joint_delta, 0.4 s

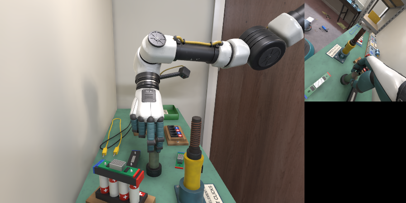R joints 30 36 60 67 -86 -77, 483 -436 881, 1 0 -100, 50 87 1, 17, tips 15 32 124, 24 63 125, 5 63 124, -10 43 56, -22 42 51. Torso joints 441. Base. Camera 707 -95 1103, -52 -81 -27, -84 54 1

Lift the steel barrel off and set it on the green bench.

R503495485494505490513t500492501i500509500m500508500r500499501l500499501 B500500500
